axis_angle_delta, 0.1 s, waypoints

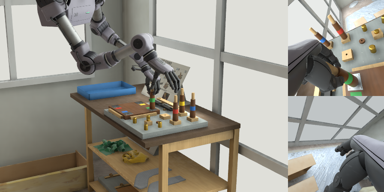R 586 -210 1235, 0 0 -100, 100 0 0, 96, tips 15 -12 123, 26 105 124, 5 106 125, -16 106 122, -40 102 103. L 277 496 1009, 0 1 -100, -94 33 0, 20, tips 16 -29 124, 22 -64 125, 5 -63 125, -12 -43 56, -28 -40 51. Base. Camera 1164 -1990 1716, -34 90 -27, 94 35 0

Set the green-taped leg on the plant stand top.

right position: 0.0 0.0 0.0; rotation: 0.89 0.41 0.23 0.1
left position: -0.1 0.0 0.0; rotation: -0.04 0.02 -1.00 18.0; gripper: 0.6; thumb: 0.1 -2.3 -0.8; index: -0.1 1.2 -0.3; middle: 0.0 1.0 -0.4; ring: 0.0 0.0 0.0; little: 0.0 0.0 0.0
base: 0.0 0.0 0.0
